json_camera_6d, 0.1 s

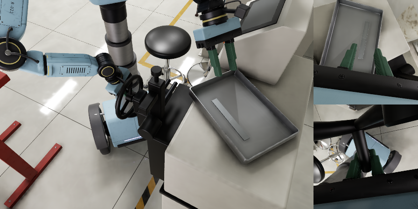R -122 -48 1042, 32 46 83, -45 84 -29, 19. L 184 -96 638, 29 91 30, -89 37 -26, 38. Camera 964, -2 -59 -81
{"right": {"position": [-0.122, -0.048, 1.042], "rotation": [0.833, 0.284, -0.474, -0.452, 0.844, -0.290], "gripper": 0.019}, "left": {"position": [0.184, -0.096, 0.638], "rotation": [0.347, 0.187, -0.919, -0.891, 0.372, -0.261], "gripper": 0.038}}

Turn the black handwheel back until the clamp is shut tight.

{"right": {"position": [-0.112, -0.091, 1.020], "rotation": [0.832, 0.284, -0.477, -0.454, 0.842, -0.292], "gripper": 0.013}, "left": {"position": [0.184, -0.096, 0.638], "rotation": [0.346, 0.186, -0.920, -0.891, 0.373, -0.260], "gripper": 0.038}}
